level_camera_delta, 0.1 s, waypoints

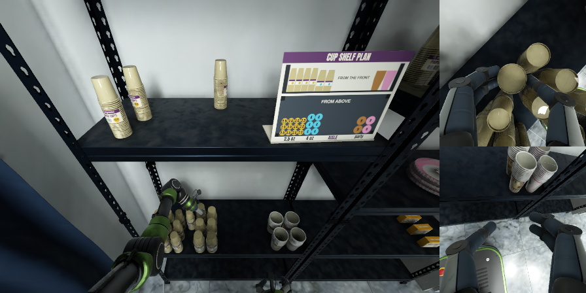R 217 841 190, 32 73 60, 94 -32 -11, 55, tips 0 -37 146, 12 35 146, -12 36 146. L -112 869 538, 37 87 31, 62 2 -78, 41, tips 0 29 145, 12 -29 146, -12 -30 146. Base. Head 0 38. Camera 1597, 0 62 79, 100 0 0

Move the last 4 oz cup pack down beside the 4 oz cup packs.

R500500500500499501501t500500500i500500500m500500500 L501520491500500500486t500486496i500512497m500512497 E498501
